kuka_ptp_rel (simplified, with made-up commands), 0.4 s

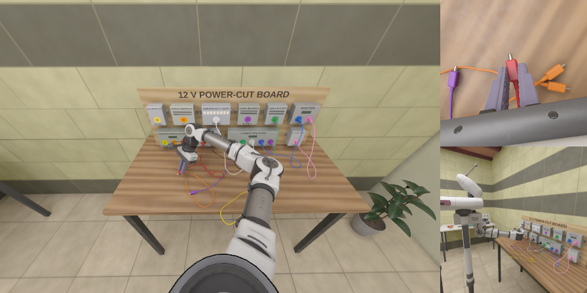R joints 27 80 -87 84 106 -85 -79, 732 226 864, -31 33 -89, 72 70 1, 13. Torso joints 638. Base. Camera 255 5 1439, 76 4 -65, 6 -100 0

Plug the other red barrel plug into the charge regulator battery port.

PTP_REL {A1 3.60, A2 1.87, A3 0.96, A4 4.89, A5 0.21, A6 6.08, A7 16.04}
GRIP(0.3)
